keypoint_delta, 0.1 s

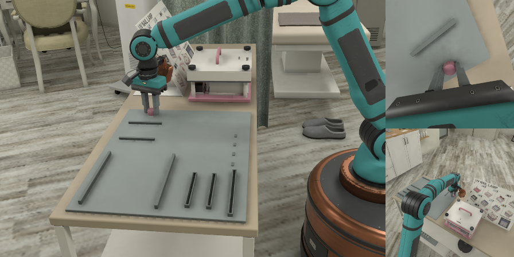R -167 587 1201, 0 100 0, -87 0 49, 28. Camera 610, -2 48 87, 100 5 0

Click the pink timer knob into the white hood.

R500493501491500505507500495
